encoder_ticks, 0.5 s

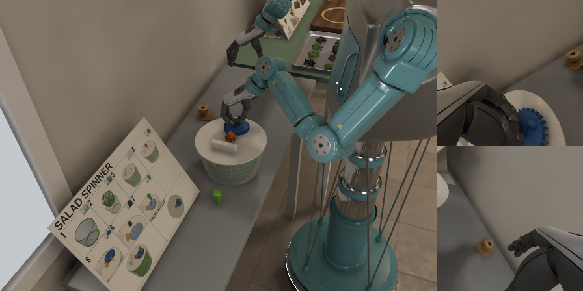R joints 83 66 -108 132 31 -65 84, 395 -251 217, 0 0 -100, 100 0 0, 94, tips 15 -8 124, 24 101 126, 6 101 125. L joints 27 5 -52 103 -6 -93 52, 427 8 161, 0 1 -100, -100 0 0, 12, tips 14 -33 124, 24 -60 125, 6 -60 124. Torso joints 483. Base. Camera 371 1077 1006, 8 -74 -66, -100 -6 -6
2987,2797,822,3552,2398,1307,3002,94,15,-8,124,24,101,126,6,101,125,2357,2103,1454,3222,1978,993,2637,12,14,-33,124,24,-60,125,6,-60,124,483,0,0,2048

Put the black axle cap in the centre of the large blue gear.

2987,2797,822,3552,2398,1307,3002,94,16,-7,125,24,101,126,6,102,125,2357,2103,1454,3222,1977,993,2637,20,14,-29,124,24,-64,125,6,-64,124,483,0,0,2048
